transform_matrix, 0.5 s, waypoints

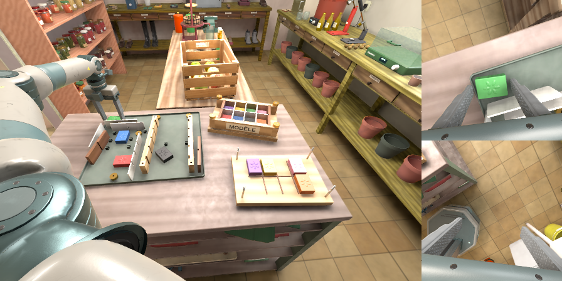R 432 -378 1032, 0 0 -100, 0 -100 0, 128. L 448 843 870, 0 0 -100, 49 -87 0, 82. Base. Head 34 45. Camera 121 47 1430, 59 40 -71, 56 -83 0
right matrix: 1.000 -0.001 -0.002 0.432 -0.001 -1.000 0.000 -0.378 -0.002 0.000 -1.000 1.032; gripper: 0.128
left matrix: 0.870 0.494 -0.002 0.448 0.494 -0.870 -0.003 0.843 -0.003 0.002 -1.000 0.870; gripper: 0.082
base: 0.000 0.000 0.000
head: 0.599 0.780

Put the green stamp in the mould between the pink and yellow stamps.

right matrix: 1.000 -0.001 -0.001 0.432 -0.001 -1.000 0.000 -0.379 -0.001 0.000 -1.000 1.031
left matrix: 0.865 0.501 -0.004 0.448 0.501 -0.865 0.005 0.843 -0.001 -0.006 -1.000 0.885; gripper: 0.062
base: 0.000 -0.001 -0.001
